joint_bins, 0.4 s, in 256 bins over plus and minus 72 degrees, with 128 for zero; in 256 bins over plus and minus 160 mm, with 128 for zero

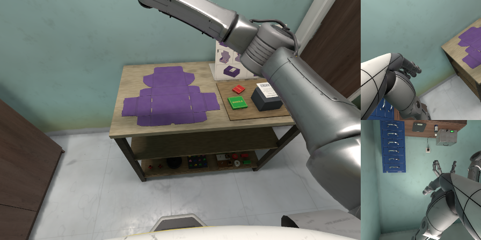R joints 83 23 -52 80 -32 17 -25, 640 237 1492, 43 66 62, -43 75 -49, 74, tips 9 -10 133, 17 112 134, 6 47 81, -11 44 71. L joints 1 94 48 118 98 -99 32, 433 518 1358, 0 0 -100, -100 0 0, 104, tips 9 10 133, 25 -112 135, 7 -113 135, -11 -113 131. Torso joints 785. Base. Head -5 52. Camera 130 -4 1476, 60 -6 -79, -9 -100 0

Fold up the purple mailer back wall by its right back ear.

108 122 137 133 175 76 188 182 128 128 128 128 128 128 128 128 128 128 128 128 128 128 128 128 128 128 128 255 128 128 128 128 128 128 128 128 128 128 128 128 128 128 128 128 128 128
